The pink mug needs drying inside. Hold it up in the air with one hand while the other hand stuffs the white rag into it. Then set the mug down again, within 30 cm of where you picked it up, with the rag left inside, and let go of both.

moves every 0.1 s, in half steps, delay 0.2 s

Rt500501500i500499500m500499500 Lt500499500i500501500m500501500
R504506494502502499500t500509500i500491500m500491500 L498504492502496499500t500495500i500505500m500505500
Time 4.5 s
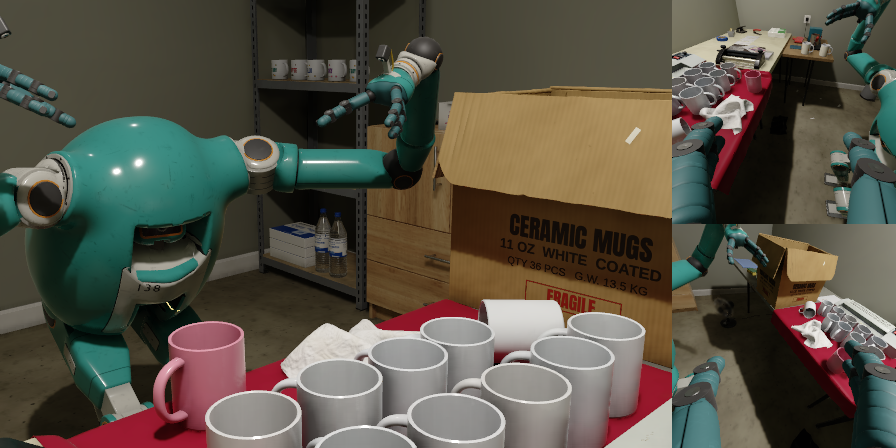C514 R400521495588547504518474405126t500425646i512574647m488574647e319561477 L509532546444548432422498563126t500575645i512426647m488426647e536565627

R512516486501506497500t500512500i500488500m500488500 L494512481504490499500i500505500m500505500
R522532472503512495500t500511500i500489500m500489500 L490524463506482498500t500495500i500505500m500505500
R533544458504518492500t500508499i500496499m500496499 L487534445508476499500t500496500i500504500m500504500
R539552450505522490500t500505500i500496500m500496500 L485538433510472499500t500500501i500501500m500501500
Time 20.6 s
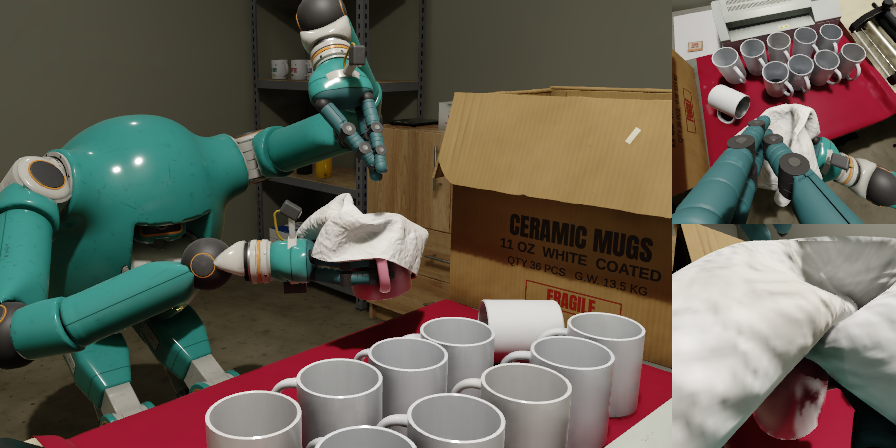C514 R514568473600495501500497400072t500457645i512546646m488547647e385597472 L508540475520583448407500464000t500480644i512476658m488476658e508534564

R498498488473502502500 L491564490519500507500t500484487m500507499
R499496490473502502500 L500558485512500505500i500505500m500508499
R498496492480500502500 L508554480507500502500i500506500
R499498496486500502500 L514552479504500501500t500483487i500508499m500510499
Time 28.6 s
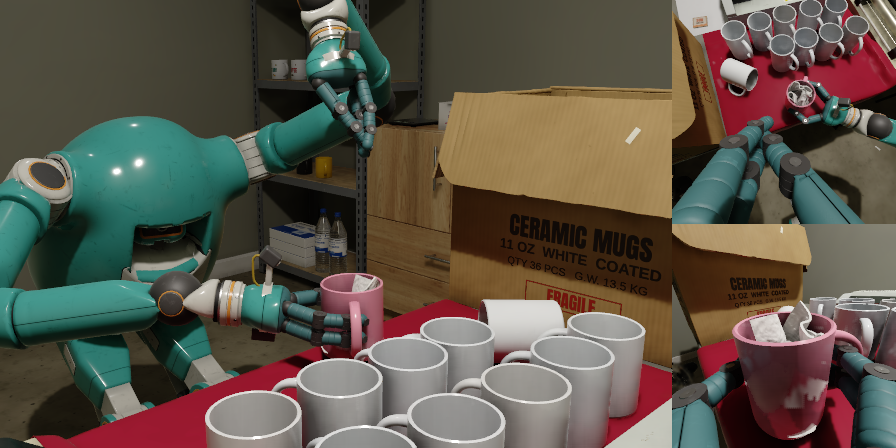C514 R505587461600510501501500400072t500457645i512546646m488547647e372588465 L506533495517587454406500465000t500477643i512480656m488477658e516525578

Li500505500
Lt500490493i500505500
Lt500491494i500505500m500509499
R500502500t500525496i500478498m500478498 Lt500491494i500505500
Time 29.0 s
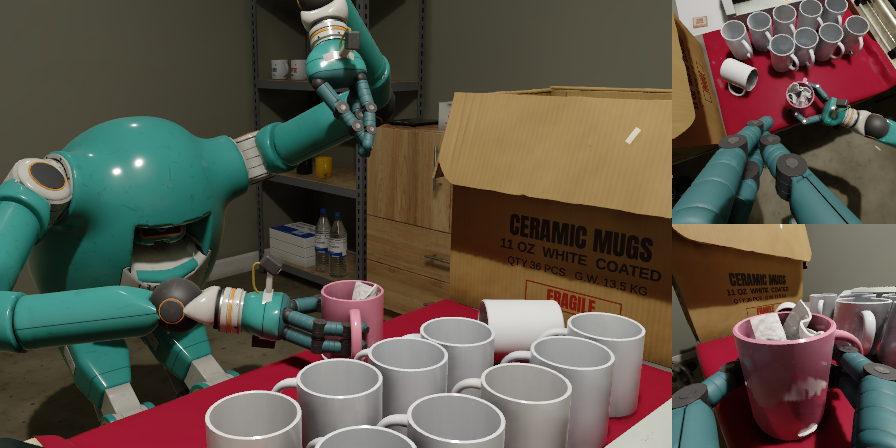C514 R505588461599510501501500400072t500457645i512546646m488547647e372588465 L506533495517587454406500465000t500477643i512479656m488477658e516525578

Rt500511500i500490500m500490500 Lt500491494i500505500m500510499
Rt500492502i500505501m500504501 Li500504500
Rt500484501i500511500m500511500 Lt500492494i500503500m500510498
Rt500483500i500512500m500512500 Lm500509499
Rt500489499m500509499 Lt500491494m500508499
Rt500497499i500503499m500503499 Lt500489493i500504500m500504500
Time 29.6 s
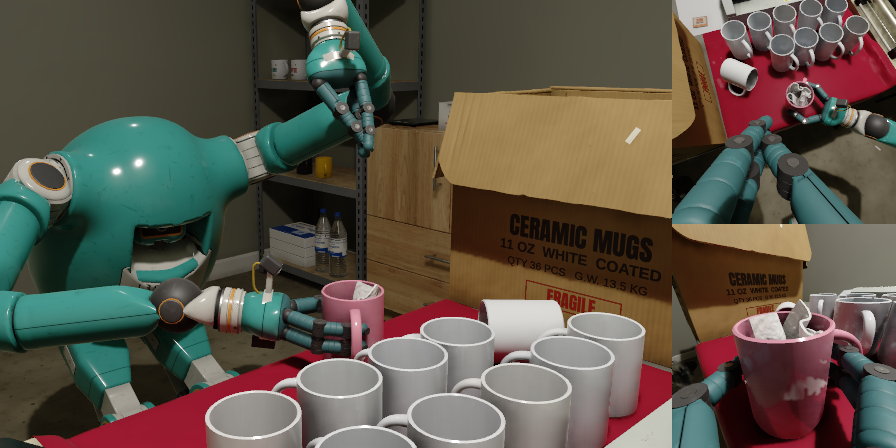C514 R505588461599510501501500400089t500447647i512552647m488553647e372588465 L506533495517587454406500465000t500478643i512478657m488478658e516525578

Lm500507499
Rt500501500 Lt500490493i500503500m500508499
Lt500492494i500508499m500510499
R492500501 Lt500491494i500509499
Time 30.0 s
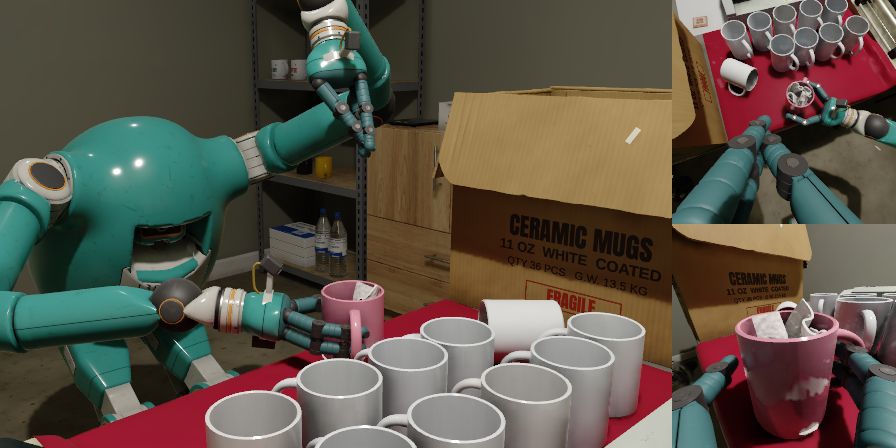C514 R505588461599510501501500400099t500441646i512557646m488557647e373588465 L506533495517587454406500465000t500478643i512476658m488477658e516525578

R473498500 Lt500490493
R449494499m500501500 L500500500t500489492i500506499
R426492498
R411482499 Lt500489491
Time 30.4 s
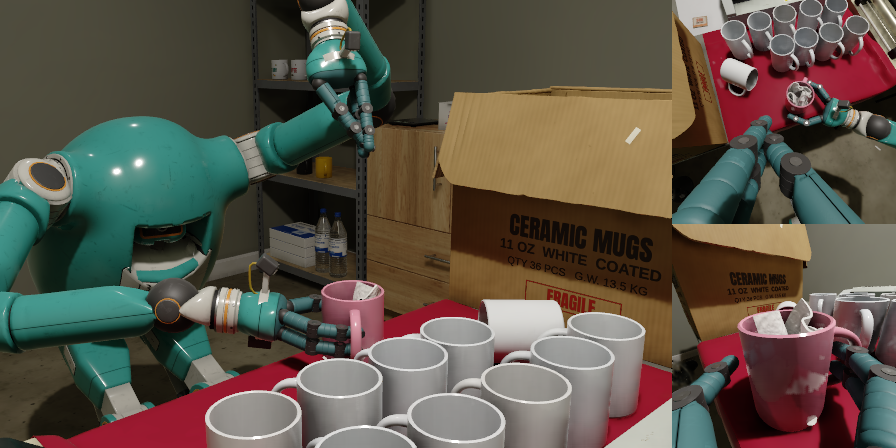C514 R501588461599510500500500400099t500441646i512557646m488557646e367588465 L506533495517587454406500465000t500479643i512478658m488479658e516525578

R408470500 Lt500488490i500509499
R414454500 Lt500489490i500507499
R429440502m500499500
R446440501 Lt500487489i500505500
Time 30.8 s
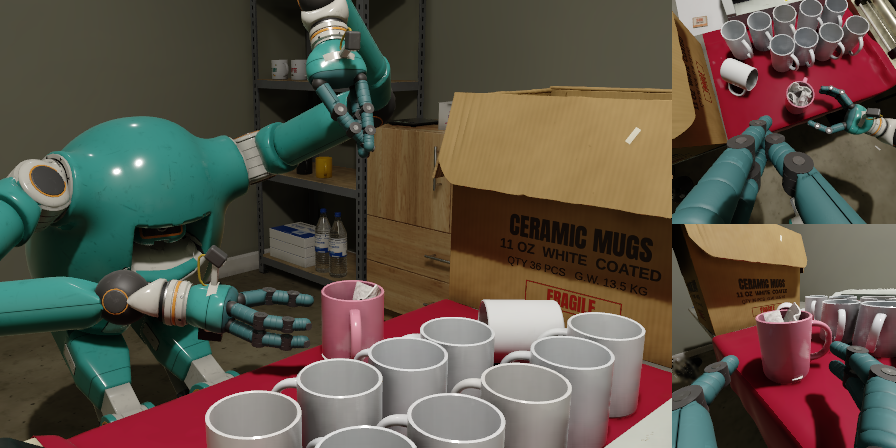C514 R483583461599511500500500400100t500441646i512557646m488558646e348579465 L506533495517587454406500465000t500479643i512478658m488478658e516525578

R463454501 Lt500488489i500506499
R479470500 Lt500486487
R492486501 Lt500488488i500508499
Lt500486488
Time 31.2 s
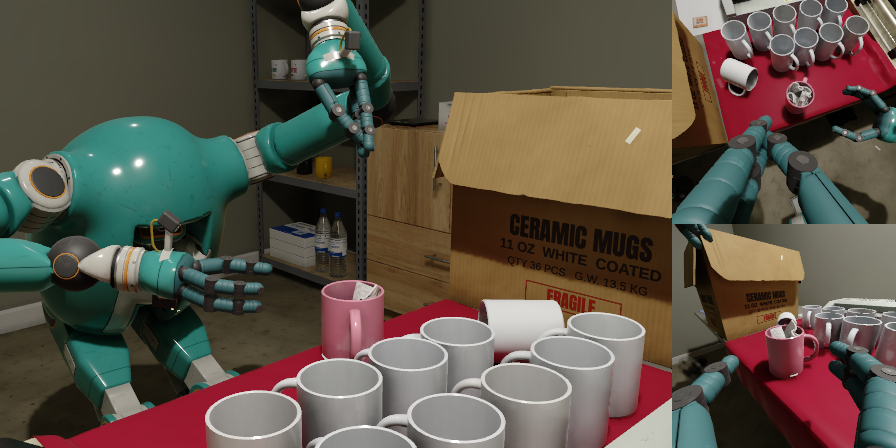C514 R472572461599511500500500400099t500441646i512557646m488557646e339565466 L506533495517587454406500465000t500479642i512479657m488479658e516525578

Lt500486488
Lt500488489i500505500
Lt500493493i500501500m500501500
Lt500512503i500487500m500487500
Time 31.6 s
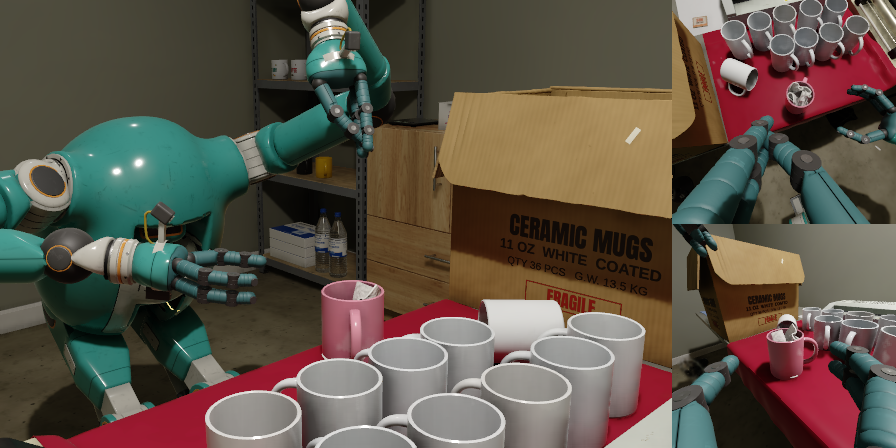C514 R471571461599511501501500400099t500441646i512557646m488557646e339565466 L506533495517587454406500465000t500480642i512479658m488480658e516525578

Lt500544512i500463496m500469498
Lt500576510i500450492m500451493
Lt500587499i500454490m500453490
Lt500561492i500472492m500469492
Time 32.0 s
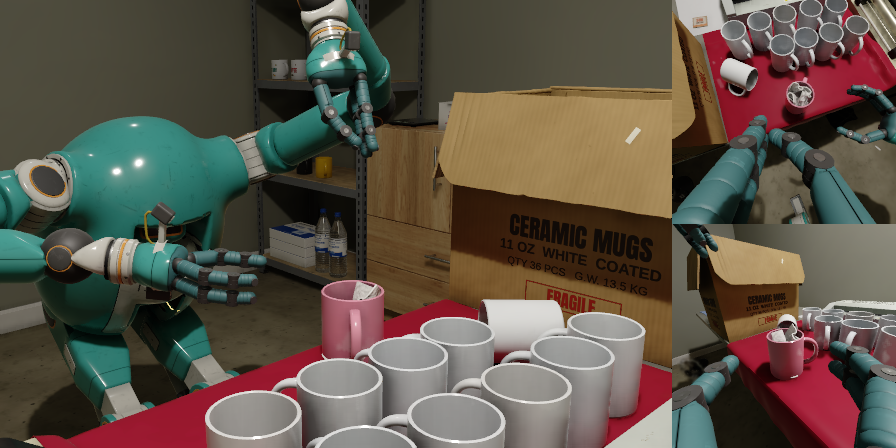C514 R471571461599511501501500400099t500441646i512557646m488557646e339565466 L506533495517587454406500465042t500517653i512456657m488460657e516525578

Li500484494m500483494
Li500487495m500491497
Lt500502498i500488494m500491496
Lt500499500
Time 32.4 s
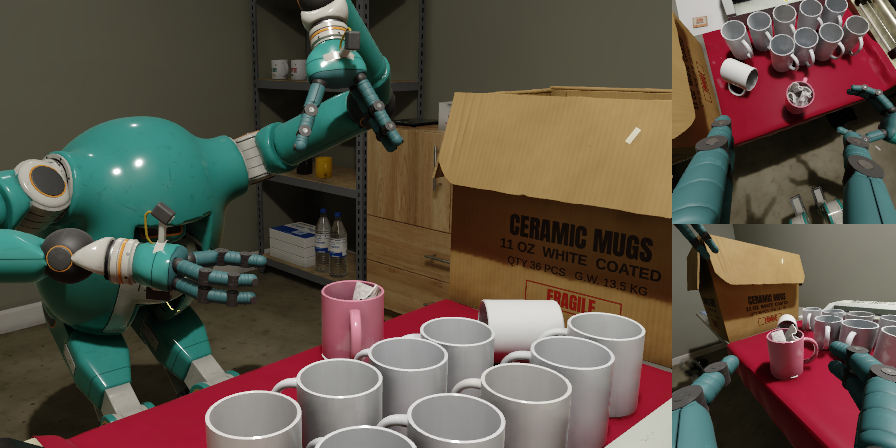C514 R471571461599510501501500400099t500441646i512557646m488557646e339565466 L506533495517587454406500465126t500577646i512429650m488431651e516525578

Lt500499500i500498499
Li500502501m500498499
Lt500499500m500500499
hold
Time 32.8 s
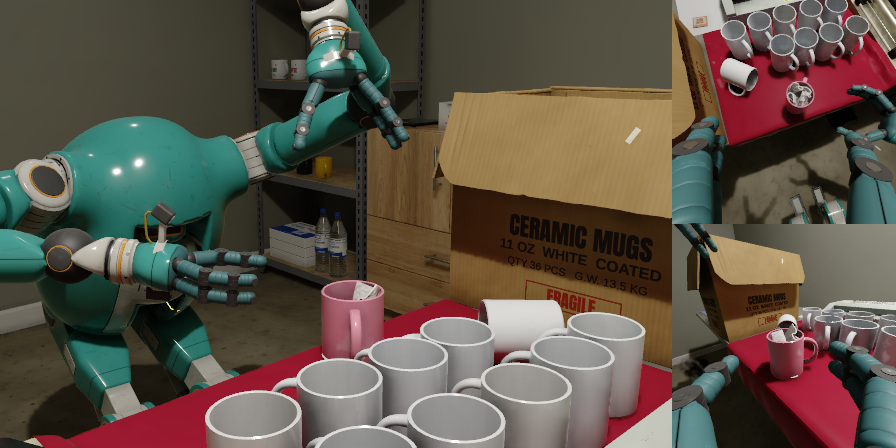C514 R471571461599511501501500400099t500441646i512557646m488557646e339565466 L506533495517587454406500465126t500577645i512423647m488425648e516525578

Lt500499500i500502499
hold
Lm500500499
hold
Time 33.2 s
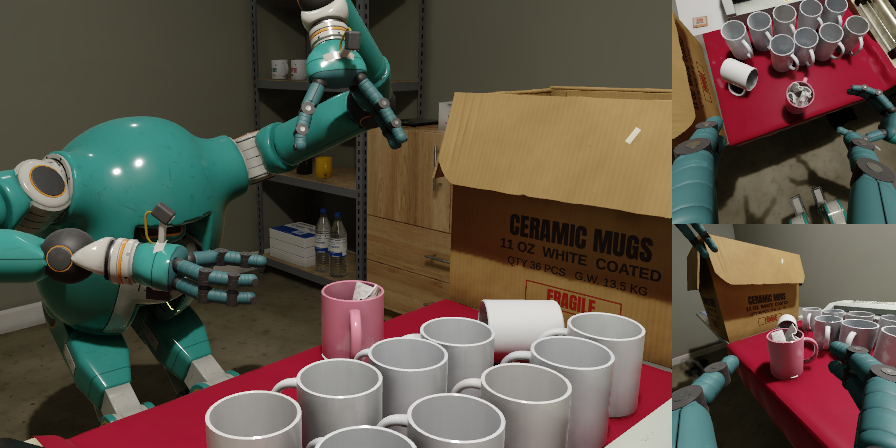C514 R471571461599511501501500400099t500441646i512557646m488557646e339565466 L506533495517587454406500465126t500575646i512427647m488426647e516525578

hold
hold
hold
hold
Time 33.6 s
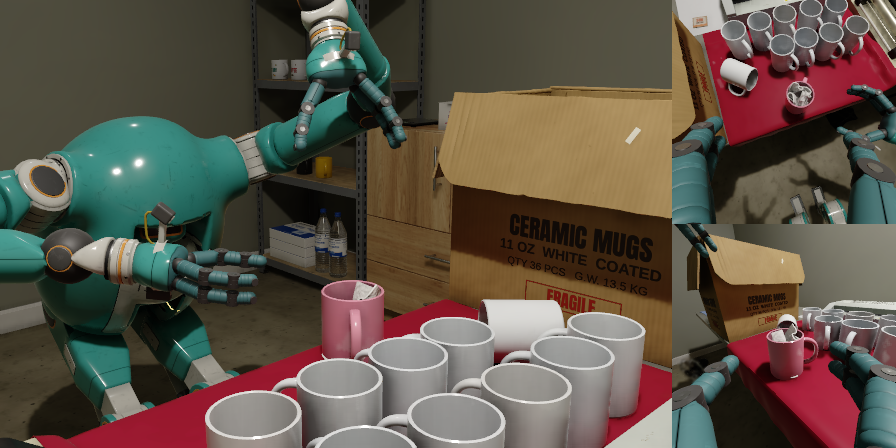C514 R471571461599511501501500400099t500441646i512557646m488557646e339565466 L506533495517587454406500465126t500575646i512426646m488426647e516525578

done
